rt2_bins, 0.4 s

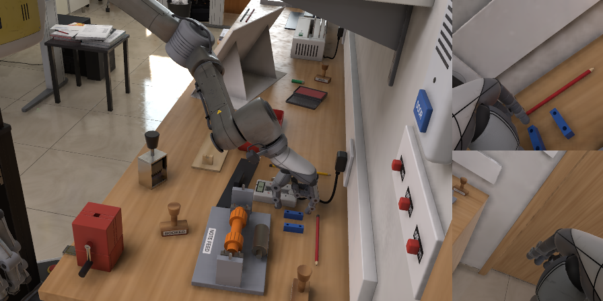R 525 -424 230, 0 0 -100, 100 0 0, 104, tips 9 -10 133, 25 112 135, 7 113 135, -11 113 131. L 783 159 33, -1 0 -100, -96 -29 1, 33, tips 13 -17 134, 16 -85 136, 7 -47 80, -11 -44 71. Base. Camera 988 -705 690, -35 79 -51, 90 44 6

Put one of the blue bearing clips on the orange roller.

0 128 128 128 128 128 128 0 128 128 128 128 128 128 128 128 128 128 128 128 129 128 118 128 128 127 173 128 128 128 128 128 128 128 128 128 128 128 128 128 128 128
